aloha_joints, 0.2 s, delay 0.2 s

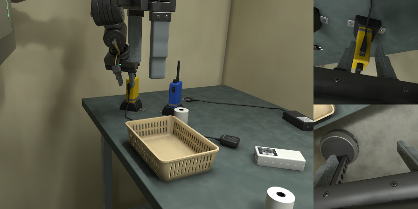R joints -16 127 18 115 -72 31 131, 396 -490 309, 0 0 -100, 0 -100 0, 110. L joints 110 -12 -127 102 -74 5 -106, 499 90 119, 27 40 -88, -83 56 0, 36. Torso joints 768. Base. Camera 278 -898 387, 31 89 -33, 95 -31 4
[1.921, -0.214, -2.221, 1.772, -1.296, 0.080, -1.859, 0.33, -0.275, 2.211, 0.313, 2.012, -1.258, 0.536, 2.291, 1.00, 0.768, 0.000, 0.000, 0.000]

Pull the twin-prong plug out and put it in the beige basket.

[1.888, -0.204, -2.249, 1.759, -1.280, 0.043, -1.871, 0.33, -0.275, 2.211, 0.313, 2.012, -1.258, 0.537, 2.291, 1.00, 0.768, 0.000, 0.000, 0.000]
